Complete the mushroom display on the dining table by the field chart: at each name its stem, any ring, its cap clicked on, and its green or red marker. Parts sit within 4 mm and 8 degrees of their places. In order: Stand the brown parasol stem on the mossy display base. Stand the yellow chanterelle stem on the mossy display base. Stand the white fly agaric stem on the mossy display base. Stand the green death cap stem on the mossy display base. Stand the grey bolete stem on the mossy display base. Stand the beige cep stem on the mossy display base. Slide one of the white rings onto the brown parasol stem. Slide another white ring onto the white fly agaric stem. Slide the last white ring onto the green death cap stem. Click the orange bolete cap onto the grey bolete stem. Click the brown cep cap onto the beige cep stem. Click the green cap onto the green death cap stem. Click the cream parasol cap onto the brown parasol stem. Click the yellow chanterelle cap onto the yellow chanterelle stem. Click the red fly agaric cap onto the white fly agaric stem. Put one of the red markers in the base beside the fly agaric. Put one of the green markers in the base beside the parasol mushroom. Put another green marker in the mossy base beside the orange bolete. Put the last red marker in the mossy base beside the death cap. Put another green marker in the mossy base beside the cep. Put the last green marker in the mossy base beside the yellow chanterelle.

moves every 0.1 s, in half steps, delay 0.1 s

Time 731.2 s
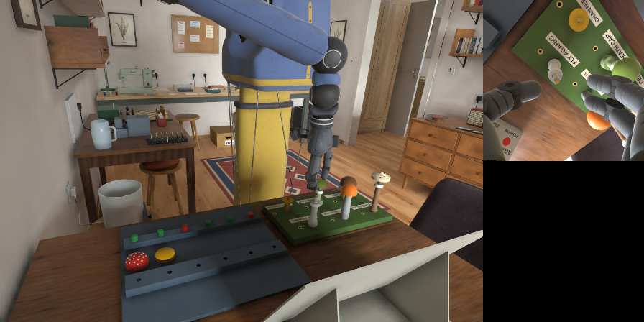C521 R556589441506600508543491590056t500461664i515539667m485539666e453457447

R401514467498500504500e429500526
R401514467496500502500e427498530
R403514467496500502500e429500532
R401514467496500502500e431502534
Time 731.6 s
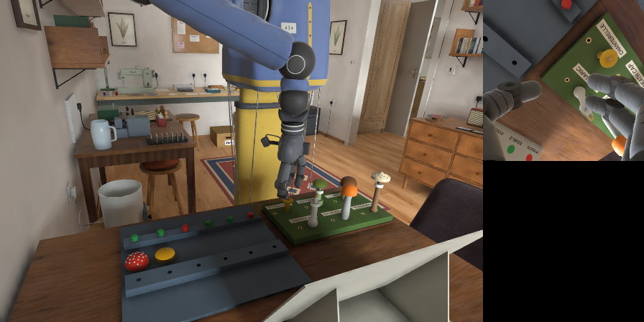C521 R534592434504600506543493590056t500460664i515539667m485539666e437456454

R401514467e433504536
R401512465496500502500e435504538
R403514467e443504534
R401514467496500502500e443506538
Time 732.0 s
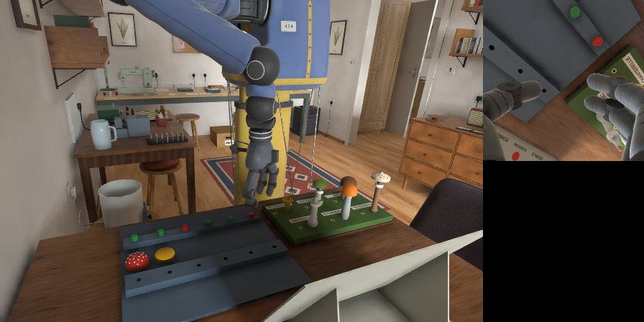C521 R512596426503600505543495590056t500460664i515539667m485539666e423457462

R401512467496500502500e447506536
R401512465e453504533
R403516467496500502500e457508533
R401512465e457504535
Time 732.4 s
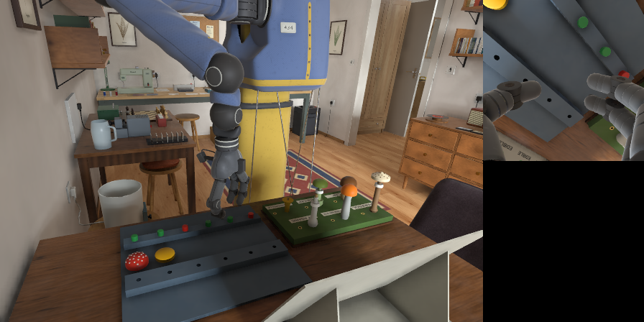C521 R490600418502600503543497590056t500460664i515539667m485539666e412457470

R403514467496500502500e467504527
R405522469e471510527
R405524467496500502500e475512523
R409532471e484510514
